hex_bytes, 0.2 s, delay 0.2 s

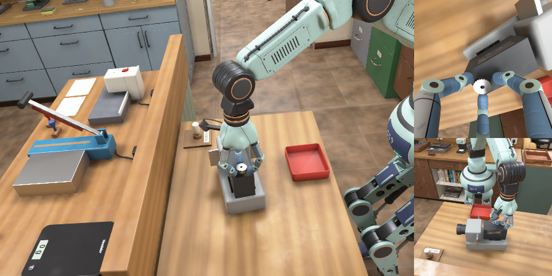R 4 640 689, 0 100 1, 81 0 59, 35, tips 0 -25 147, 22 13 147, -22 13 147. Base. Camera 1594, -8 61 79, 99 13 0

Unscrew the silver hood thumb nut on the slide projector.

800800800800800800F3180084D8007CF7E18028337E0801800800800
